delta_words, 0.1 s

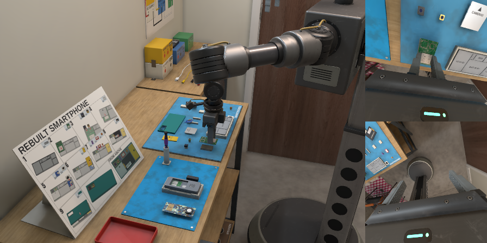R 398 409 1734, 0 100 0, 53 0 85, 110. L 109 774 1222, 0 100 0, 31 0 95, 25. Camera 1644, 0 50 87, 100 0 0

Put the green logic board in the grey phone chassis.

R away 1 L right 16 up 6 away 34 tipaway 0 close 4
